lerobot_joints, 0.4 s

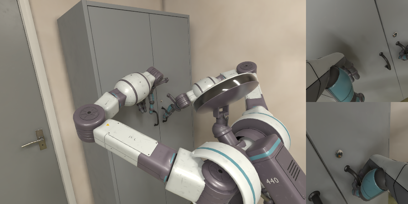R joints 4 129 37 127 57 -67 158, 764 -272 1046, 62 31 -72, 44 -90 -1, 2, tips 21 48 154, 30 65 155, 6 76 155. L joints 150 27 -79 106 80 -98 77, 693 -41 1164, 0 0 -100, -100 0 0, 43, tips 21 -26 153, 30 -89 155, 6 -90 154. Torso joints 274. Camera -149 645 1480, 73 -64 -24, -68 -73 -9
{"right_j1.pos": 3.8, "right_j2.pos": 129.3, "right_j3.pos": 36.9, "right_j4.pos": 126.9, "right_j5.pos": 56.5, "right_j6.pos": -67.4, "right_j7.pos": 157.9, "right_grip.pos": 1, "right_thumb_x.pos": 21.4, "right_thumb_y.pos": 48.4, "right_thumb_z.pos": 153.6, "right_index_x.pos": 29.7, "right_index_y.pos": 64.9, "right_index_z.pos": 155.4, "right_middle_x.pos": 5.9, "right_middle_y.pos": 75.7, "right_middle_z.pos": 154.7, "left_j1.pos": 149.8, "left_j2.pos": 27.2, "left_j3.pos": -78.8, "left_j4.pos": 106.1, "left_j5.pos": 79.5, "left_j6.pos": -97.9, "left_j7.pos": 76.8, "left_grip.pos": 36, "left_thumb_x.pos": 21.2, "left_thumb_y.pos": -26.1, "left_thumb_z.pos": 153.0, "left_index_x.pos": 29.6, "left_index_y.pos": -88.5, "left_index_z.pos": 154.8, "left_middle_x.pos": 6.0, "left_middle_y.pos": -89.7, "left_middle_z.pos": 154.4, "t1.pos": 273.8}

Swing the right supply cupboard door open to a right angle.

{"right_j1.pos": 4.2, "right_j2.pos": 128.8, "right_j3.pos": 36.7, "right_j4.pos": 127.4, "right_j5.pos": 56.3, "right_j6.pos": -67.2, "right_j7.pos": 157.5, "right_grip.pos": 0, "right_thumb_x.pos": 24.4, "right_thumb_y.pos": 74.2, "right_thumb_z.pos": 143.3, "right_index_x.pos": 28.8, "right_index_y.pos": 45.3, "right_index_z.pos": 147.0, "right_middle_x.pos": 5.9, "right_middle_y.pos": 65.1, "right_middle_z.pos": 150.9, "left_j1.pos": 149.0, "left_j2.pos": 27.0, "left_j3.pos": -79.0, "left_j4.pos": 108.6, "left_j5.pos": 76.4, "left_j6.pos": -94.8, "left_j7.pos": 71.1, "left_grip.pos": 20, "left_thumb_x.pos": 22.1, "left_thumb_y.pos": -34.8, "left_thumb_z.pos": 151.5, "left_index_x.pos": 29.6, "left_index_y.pos": -81.8, "left_index_z.pos": 153.6, "left_middle_x.pos": 6.0, "left_middle_y.pos": -85.2, "left_middle_z.pos": 153.7, "t1.pos": 273.8}
